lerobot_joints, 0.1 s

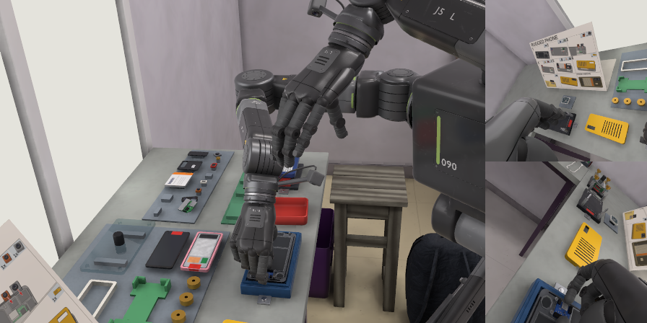R joints 97 51 -95 113 73 -51 26, 491 -129 28, -1 1 -100, 75 67 0, 8, tips 18 31 107, 19 62 108, 6 45 63, -10 43 56, -22 42 51. L joints 133 15 -83 87 89 -96 72, 478 -5 343, 0 0 -100, -100 0 0, 96, tips 15 12 123, 21 -106 124, 4 -106 125, -13 -107 122, -28 -104 102. Torso joints 216. Base. Camera 915 527 660, -46 -77 -45, -84 54 -7
{"right_j1.pos": 96.6, "right_j2.pos": 51.4, "right_j3.pos": -94.8, "right_j4.pos": 113.3, "right_j5.pos": 72.9, "right_j6.pos": -51.2, "right_j7.pos": 26.2, "right_grip.pos": 8, "right_thumb_x.pos": 18.1, "right_thumb_y.pos": 30.6, "right_thumb_z.pos": 107.2, "right_index_x.pos": 19.5, "right_index_y.pos": 61.7, "right_index_z.pos": 108.1, "right_middle_x.pos": 6.1, "right_middle_y.pos": 44.8, "right_middle_z.pos": 62.5, "right_ring_x.pos": -10.5, "right_ring_y.pos": 43.0, "right_ring_z.pos": 55.7, "right_little_x.pos": -22.0, "right_little_y.pos": 41.6, "right_little_z.pos": 51.2, "left_j1.pos": 133.3, "left_j2.pos": 15.2, "left_j3.pos": -83.5, "left_j4.pos": 86.8, "left_j5.pos": 89.2, "left_j6.pos": -96.4, "left_j7.pos": 71.6, "left_grip.pos": 100, "left_thumb_x.pos": 15.1, "left_thumb_y.pos": 12.0, "left_thumb_z.pos": 123.1, "left_index_x.pos": 21.1, "left_index_y.pos": -105.7, "left_index_z.pos": 124.2, "left_middle_x.pos": 4.0, "left_middle_y.pos": -106.2, "left_middle_z.pos": 125.3, "left_ring_x.pos": -12.5, "left_ring_y.pos": -106.9, "left_ring_z.pos": 121.5, "left_little_x.pos": -28.1, "left_little_y.pos": -104.4, "left_little_z.pos": 102.2, "t1.pos": 215.7, "forward.pos": 0.0, "left.pos": 0.0, "turn_left.pos": 0.0}

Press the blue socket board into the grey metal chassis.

{"right_j1.pos": 96.5, "right_j2.pos": 51.3, "right_j3.pos": -94.8, "right_j4.pos": 113.1, "right_j5.pos": 72.8, "right_j6.pos": -51.1, "right_j7.pos": 26.1, "right_grip.pos": 9, "right_thumb_x.pos": 18.2, "right_thumb_y.pos": 29.6, "right_thumb_z.pos": 107.2, "right_index_x.pos": 19.8, "right_index_y.pos": 62.6, "right_index_z.pos": 108.1, "right_middle_x.pos": 6.1, "right_middle_y.pos": 44.8, "right_middle_z.pos": 62.5, "right_ring_x.pos": -10.7, "right_ring_y.pos": 43.3, "right_ring_z.pos": 55.2, "right_little_x.pos": -21.2, "right_little_y.pos": 40.7, "right_little_z.pos": 52.0, "left_j1.pos": 133.3, "left_j2.pos": 15.2, "left_j3.pos": -83.5, "left_j4.pos": 86.8, "left_j5.pos": 89.2, "left_j6.pos": -96.4, "left_j7.pos": 71.6, "left_grip.pos": 100, "left_thumb_x.pos": 15.1, "left_thumb_y.pos": 12.0, "left_thumb_z.pos": 123.1, "left_index_x.pos": 21.1, "left_index_y.pos": -105.7, "left_index_z.pos": 124.2, "left_middle_x.pos": 4.0, "left_middle_y.pos": -106.2, "left_middle_z.pos": 125.3, "left_ring_x.pos": -12.5, "left_ring_y.pos": -106.9, "left_ring_z.pos": 121.5, "left_little_x.pos": -28.1, "left_little_y.pos": -104.4, "left_little_z.pos": 102.2, "t1.pos": 215.7, "forward.pos": 0.1, "left.pos": 0.1, "turn_left.pos": 0.0}
